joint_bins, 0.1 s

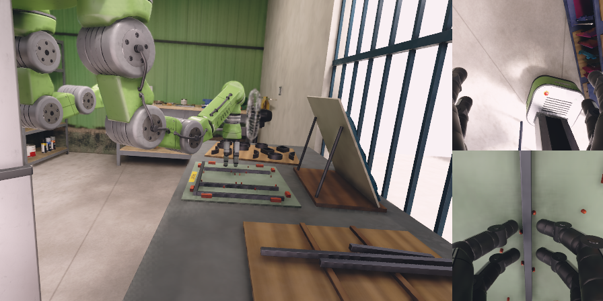R joints -4 17 47 56 109 160 77, 593 -165 46, 4 -1 -100, 82 58 3, 19, tips 18 -17 146, 18 18 147, -18 17 147, -18 -17 146. L joints 23 3 85 25 61 -149 142, 520 382 79, 0 0 -100, 23 -97 0, 126, tips 18 74 147, 18 -74 147, -18 -74 147, -18 74 147. Torso joints 653. Base. Camera -292 -726 314, 82 54 -21, 56 -82 7

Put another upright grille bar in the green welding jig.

128 128 127 128 129 128 129 38 128 128 128 128 128 128 128 128 128 128 128 128 128 128 128 128 128 128 128 255 128 128 128 128 128 128 128 128 128 128 128 128 128 128 128 128
